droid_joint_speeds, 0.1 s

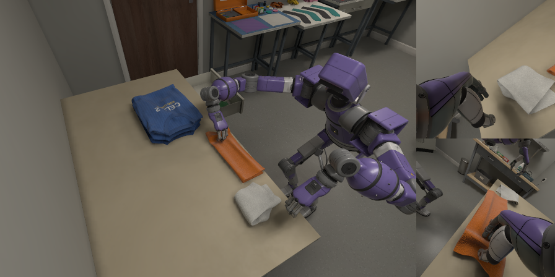R joints 121 45 -68 65 110 -91 -69, 606 -244 820, 0 -5 -100, 0 100 -5, 28, tips 15 27 123, 21 69 125, 4 71 124, -12 69 122. L joints 132 58 -67 100 72 -87 40, 604 267 933, 0 0 -100, -100 0 0, 42, tips 15 -18 124, 21 -75 126, 4 -76 125, -13 -76 122. Torso joints 218. Base. Camera 1080 469 1697, -34 -60 -73, -88 48 2

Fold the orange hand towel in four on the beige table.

[-0.01, 0.03, 0.01, 0.02, 0.00, -0.01, 0.00, 0.96, 0.006, 0.029, -0.008, -0.005, -0.017, -0.001, 0.000, -0.011, -0.005, 0.000, 0.000, 0.000, 0.00, 0.00, 0.00, 0.00, 0.00, 0.00, 0.00, 0.56, 0.000, 0.000, 0.000, 0.000, 0.000, 0.000, 0.000, 0.000, 0.000, 0.000, 0.000, 0.000, 0.000, 0.000, 0.000, 0.00]
